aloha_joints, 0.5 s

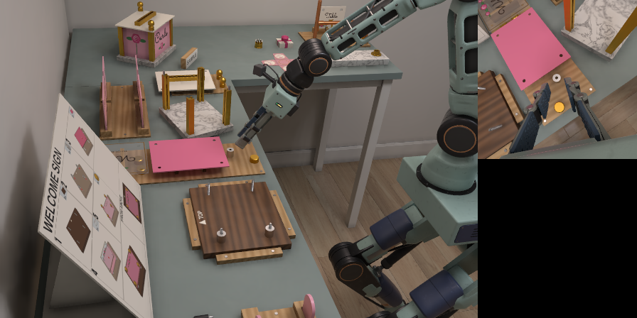R joints 42 11 26 121 -21 19 -160, 531 -174 72, 49 -19 -85, -35 -94 1, 32. Torso joints 187. Base. Camera 823 893 761, -21 -80 -57, -97 21 6
[0.733, 0.185, 0.452, 2.109, -0.361, 0.327, -2.784, 0.23, 0.187, 0.000, 0.000, 0.000]

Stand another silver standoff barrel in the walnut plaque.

[0.641, 0.268, 0.363, 2.090, -0.486, 0.270, -2.667, 0.23, 0.187, 0.000, 0.000, 0.000]
